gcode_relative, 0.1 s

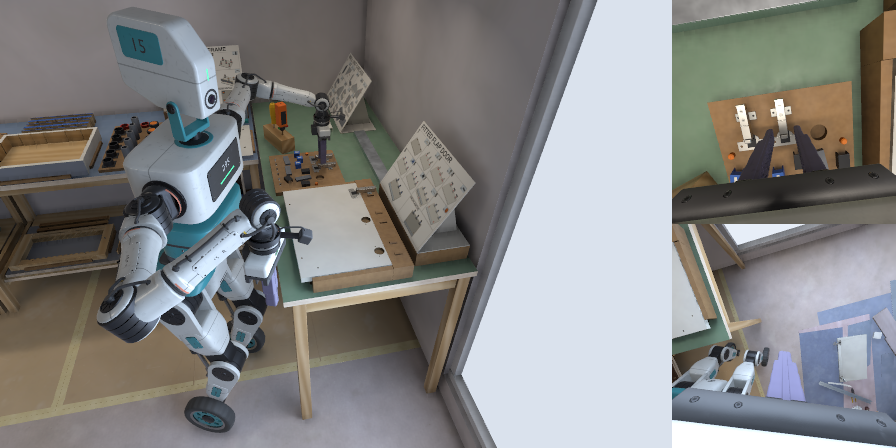R 379 -340 279, 0 0 -100, 0 -100 0, 0. L 273 653 52, 0 0 -100, 40 -92 0, 37. Base. Camera 636 -933 1028, -14 76 -64, 98 19 1

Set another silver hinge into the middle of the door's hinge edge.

T2 G91 G1 X-0.6 Y0.0 Z-4.7
